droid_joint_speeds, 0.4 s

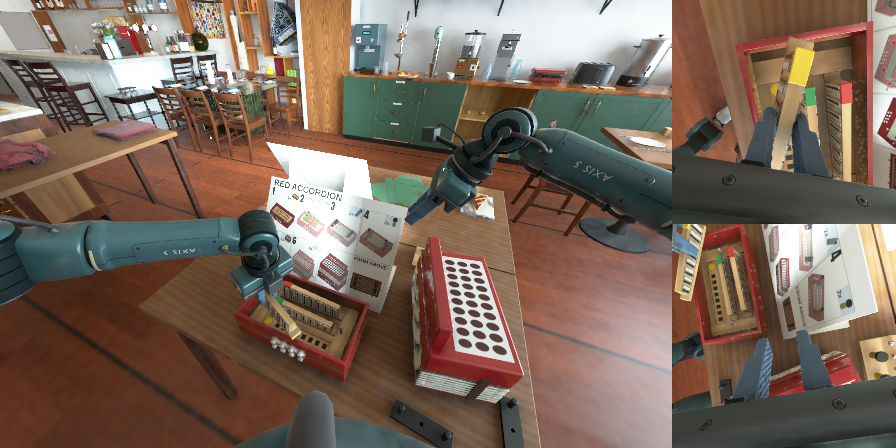R joints 82 55 -71 99 -83 75 -19, 518 -195 329, 23 44 -87, 88 -47 -1, 26. L joints 84 30 -101 100 -108 81 112, 469 123 156, 14 11 -98, 64 -77 0, 17. Torso joints 448. Base. Head -4 38. Camera 115 -6 629, 78 -6 -62, -7 -100 0

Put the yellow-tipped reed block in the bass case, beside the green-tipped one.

[0.00, 0.00, 0.00, 0.00, 0.00, 0.00, 0.00, 0.76, -0.14, -0.29, 0.04, -0.09, -0.01, 0.18, 1.06, 1.00, 0.001, 0.000, 0.000, 0.000, 0.00, 0.00]
